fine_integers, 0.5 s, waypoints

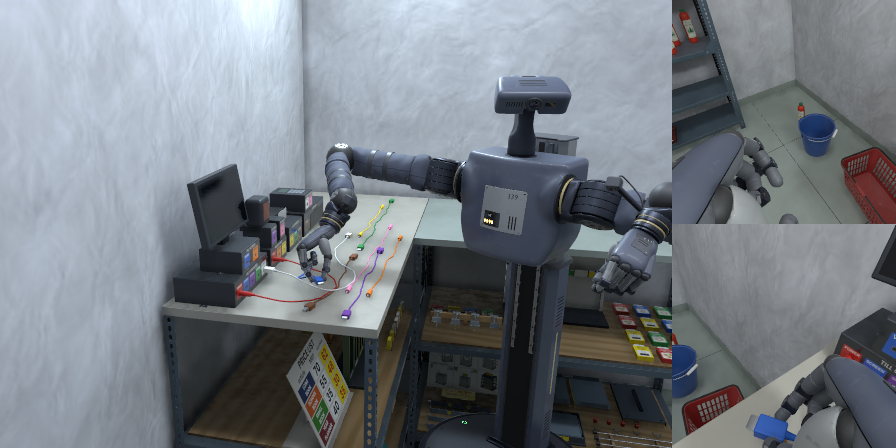R 543 -264 82, 24 44 -87, 89 -46 2, 7, tips 16 30 124, 16 60 125, 7 45 65, -10 43 57, -21 41 52. L 399 360 193, 17 -47 -86, -94 -34 0, 15, tips 17 -26 106, 17 -68 108, 7 -44 74, -10 -40 66, -21 -39 60. Base. Camera 1486 763 636, -67 -68 -29, -71 70 0
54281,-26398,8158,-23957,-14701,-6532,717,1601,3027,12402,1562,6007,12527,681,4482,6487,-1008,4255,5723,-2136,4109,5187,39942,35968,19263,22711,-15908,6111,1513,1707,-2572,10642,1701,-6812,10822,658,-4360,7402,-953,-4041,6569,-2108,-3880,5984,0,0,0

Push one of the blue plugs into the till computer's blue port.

55667,-29506,7313,-28314,-7512,-7595,0,1662,3676,12231,1657,5369,12336,677,4488,6507,-1020,4282,5692,-2092,4105,5191,39949,35978,19257,22710,-15906,6112,1515,1700,-2558,10641,1681,-6813,10815,658,-4361,7413,-955,-4004,6540,-2087,-3878,5996,-1,0,1
